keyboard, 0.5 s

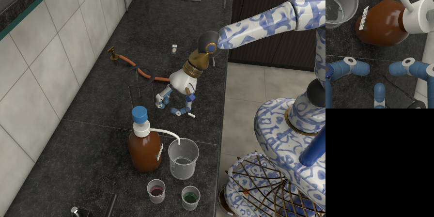R -8 634 528, -52 82 -24, -80 -36 48, 32, tips 0 -25 133, 21 12 133, -21 12 133. Camera 828, -2 77 64, 100 3 0

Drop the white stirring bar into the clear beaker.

> d55 f67 w59 i10 q10 l14 x1
